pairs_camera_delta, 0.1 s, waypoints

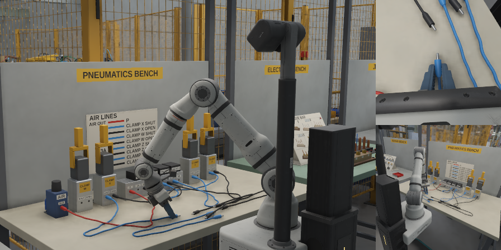R -63 350 1857, 46 83 30, 37 13 -92, 13. Base. Camera 633, 0 -99 -15

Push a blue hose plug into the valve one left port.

position x=-3 y=-28 z=-6 rotation rx=+0.3 ry=-0.3 rz=-0.4 grip=-13 | base forward=-1 left=+0 turn_left=+0.0
